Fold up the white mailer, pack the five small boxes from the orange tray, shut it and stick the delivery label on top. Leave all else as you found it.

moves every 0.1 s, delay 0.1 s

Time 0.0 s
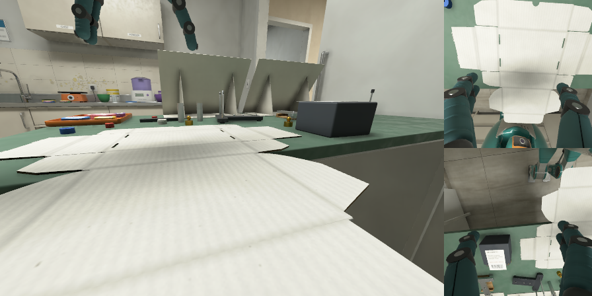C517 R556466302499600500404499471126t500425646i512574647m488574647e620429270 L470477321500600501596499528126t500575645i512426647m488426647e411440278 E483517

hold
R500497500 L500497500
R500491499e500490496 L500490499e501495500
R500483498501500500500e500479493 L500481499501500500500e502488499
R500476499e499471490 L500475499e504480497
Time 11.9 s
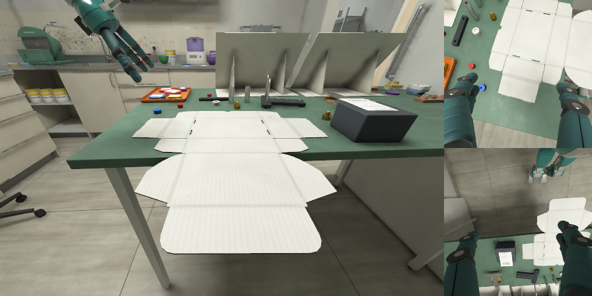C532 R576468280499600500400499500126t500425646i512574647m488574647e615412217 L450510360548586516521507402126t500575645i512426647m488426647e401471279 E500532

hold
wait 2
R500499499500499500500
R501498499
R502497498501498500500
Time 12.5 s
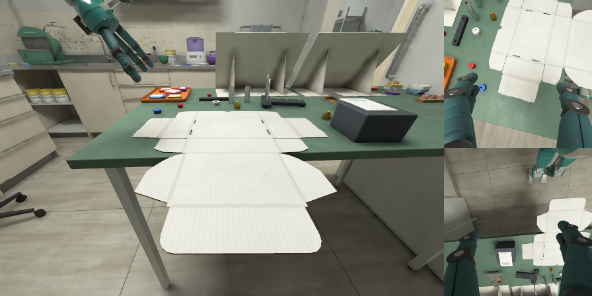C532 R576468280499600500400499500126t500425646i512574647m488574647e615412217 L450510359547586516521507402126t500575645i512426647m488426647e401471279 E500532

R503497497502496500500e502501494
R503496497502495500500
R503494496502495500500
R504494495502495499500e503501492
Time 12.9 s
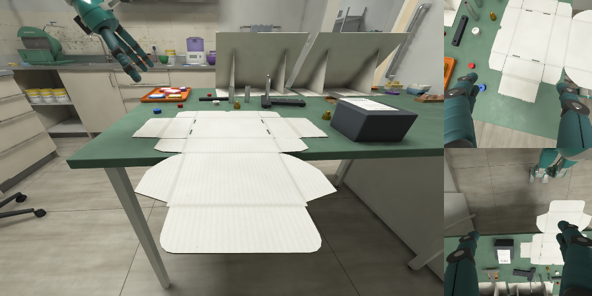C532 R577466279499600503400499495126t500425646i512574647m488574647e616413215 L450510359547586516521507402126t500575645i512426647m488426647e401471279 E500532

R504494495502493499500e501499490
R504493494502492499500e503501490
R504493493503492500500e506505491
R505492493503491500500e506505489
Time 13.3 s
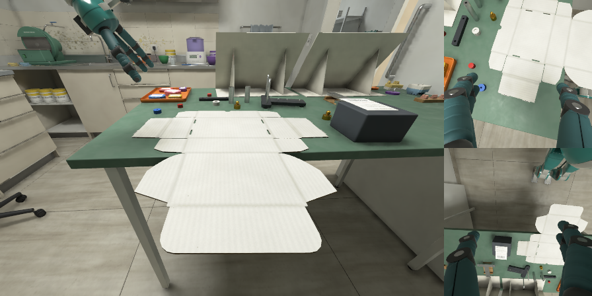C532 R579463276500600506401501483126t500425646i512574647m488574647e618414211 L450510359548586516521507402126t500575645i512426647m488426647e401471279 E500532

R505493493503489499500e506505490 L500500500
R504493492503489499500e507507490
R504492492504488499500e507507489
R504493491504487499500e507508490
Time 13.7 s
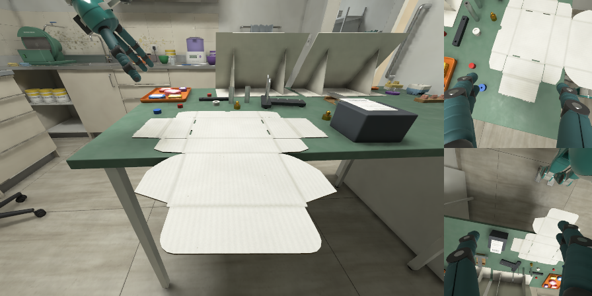C532 R580460273499599512406503467126t500425646i512574647m488574647e621417206 L450510360548586516521507402126t500575645i512426647m488426647e401470279 E500532

R503493491504486498500e507509491
R503494491503485498500e507510493
R502495491503484498500e508511494
R502494492504484497500e508511494
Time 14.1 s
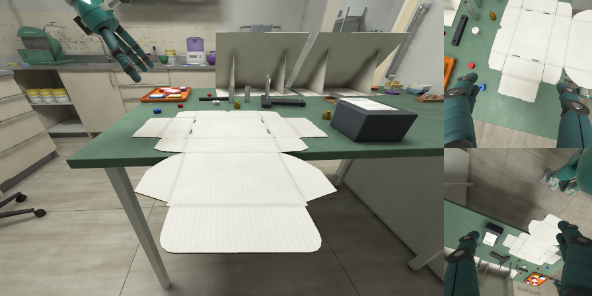C532 R582457269498598517415508447126t500425646i512574647m488574647e625421202 L450510360547587516521507402126t500575645i512426647m488426647e401471279 E500532

R501495492504483497500e508511496
R500496492504482497500e508512498
R500495492505481496500e508512498
R499496492505480495500
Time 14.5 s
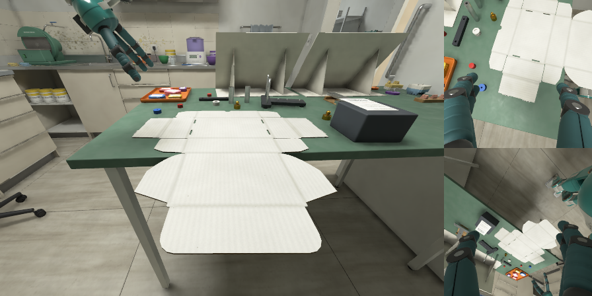C532 R582455266498597524433516427126t500425646i512574647m488574647e628427201 L450510360548586516521507402126t500575645i512426647m488426647e401470279 E500532

R498496493504480494500
R497497494504480493500e506510506
R496497494505479493500e506511508
R496496494505478493500e505510508
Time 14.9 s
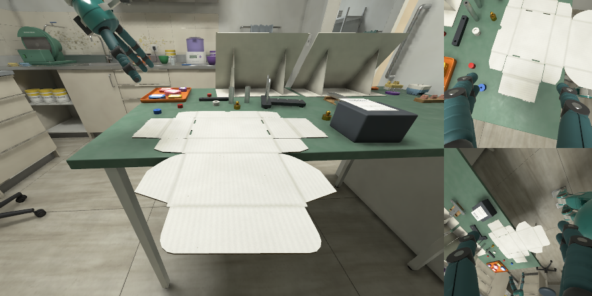C532 R580453263498595530461527412126t500425646i512574647m488574647e631431202 L450510360547586516521507402126t500575645i512426647m488426647e401471279 E500532

R495496494505478492500e504508509
R495496495505479490500e503506512
R494496496505479489500e502504513
R493496497504479489500e502502514
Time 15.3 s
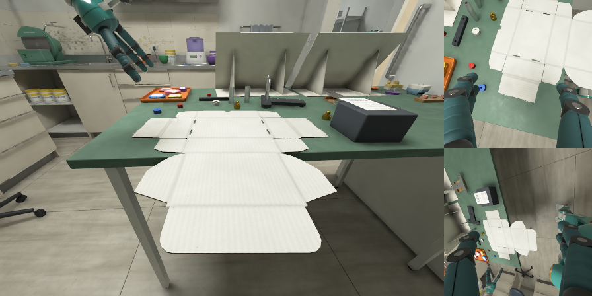C532 R578451261500593538496538407126t500425646i512574647m488574647e633435205 L450510360547586516521507402126t500575645i512426647m488426647e401470279 E500532

R492497500504480489500
R487501508504482489500e497498529
R479510520502487491500e493494542
R472517528500495495500e488492551
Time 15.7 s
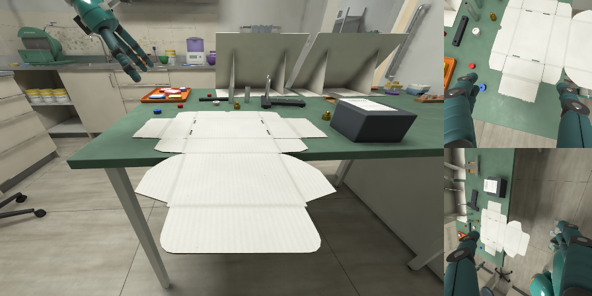C532 R573451263504590544528541413126t500425646i512574647m488574647e633435214 L450510360547587516521507402126t500575645i512426647m488426647e401470279 E500532

R470524530498501499500e484495553
R469529529497505502500e483499550
R468532525497507503500
R467534521496507503500
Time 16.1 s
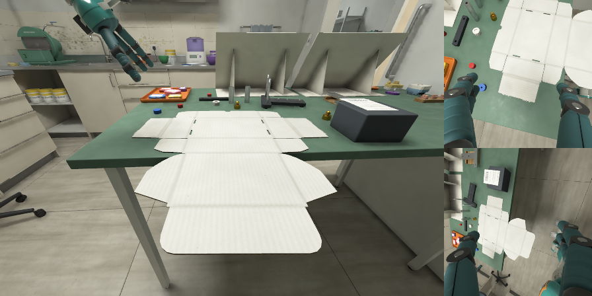C532 R562460275507591541528538412126t500425646i512574647m488574647e627433237 L450510360547586516521507402126t500575645i512426647m488426647e401470279 E500532

R467535517497506504500
R468535513497506504500
R469535508497506503500
R470534504498505503500
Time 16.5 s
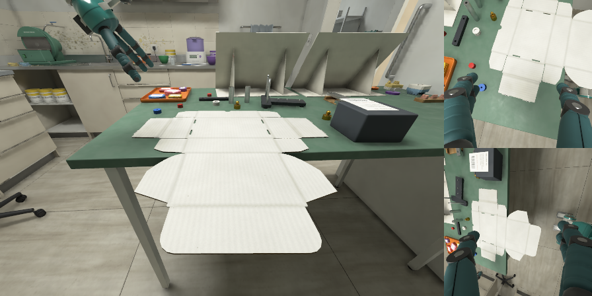C532 R545478283507593535516534407126t500425646i512574647m488574647e617437256 L450510360547587516521507402126t500575645i512426647m488426647e401470279 E500532

R471533501498504504500
R473531499497504504500
R475529497497504503500
R477527495498503503500
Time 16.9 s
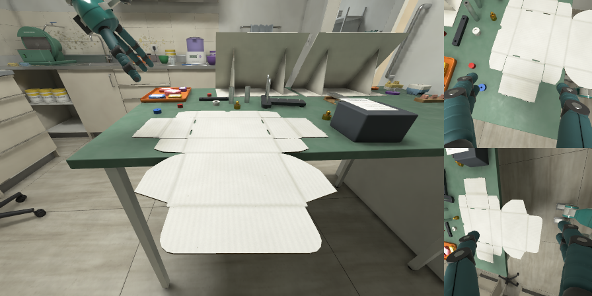C532 R533492283504595531508531405126t500425646i512574647m488574647e607443269 L450510360547587516521507402126t500575645i512426647m488426647e401470279 E500532

R479525493498502503500
R481522492498502502500
R483519492498502502500
R486517493498502502500
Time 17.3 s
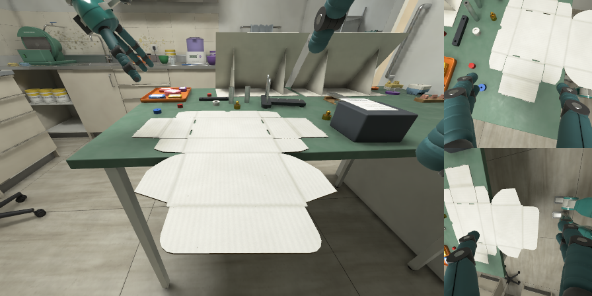C532 R523503280502596528503528404126t500425646i512574647m488574647e597449277 L450510360547587516521507402126t500575645i512426647m488426647e401470279 E500532

R488514494499501502500
R491511494499501502500
R493509495
R495506496
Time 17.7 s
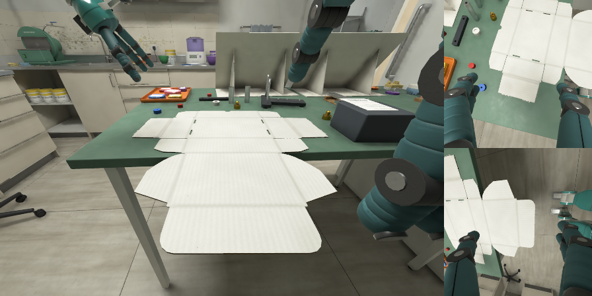C532 R518509277500596526500526404126t500425646i512574647m488574647e592453281 L450510360547586516521507402126t500575645i512426647m488426647e401470279 E500532

R497503498
R499501500
hold
R500500500
hold
R500501500t500503500i500497500m500497500 L500501500t500497500i500503500m500503500
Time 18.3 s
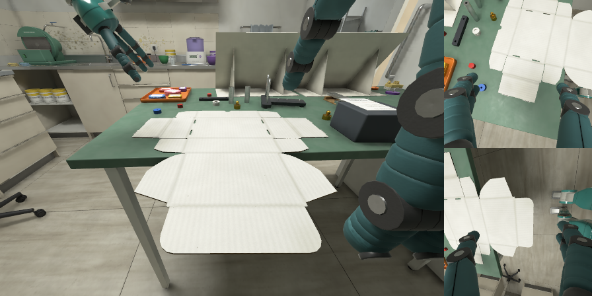C532 R517510277500596526500526404126t500425646i512574647m488574647e590454282 L450510360547586516521507402126t500575645i512426647m488426647e401470279 E500532

R500508500499500500500t500512500i500489500m500489500e500502500 L500509500t500488500i500512500m500512500
R500517499i500488500m500488500 L500518500t500488500i500512500m500512500
R500525499t500510500i500489500m500489500 L500528500t500490500i500511500m500511500
R499530499t500507499i500490499m500490499 L500532500t500493500i500511500m500511500
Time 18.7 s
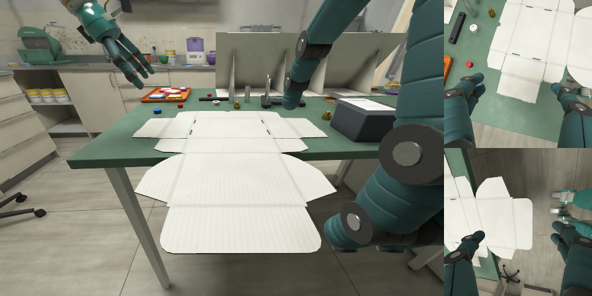C532 R517515277500597526500526403110t500436646i512563647m488563647e590456282 L450516360547587516521507402109t500564646i512437647m488437647e401473279 E500532

R499528499t500506500i500489500m500489500 L500530499t500494500i500511500m500511500
R500522500500501501500t500506500i500489500m500489500 L500523499500500499500t500494500i500510500m500510500
R501513500t500506500i500488499m500488499 L500513500t500494500i500504500m500504500
R500505499500500500500t500507499i500489495m500488495 Lt500493500i500502500m500502500
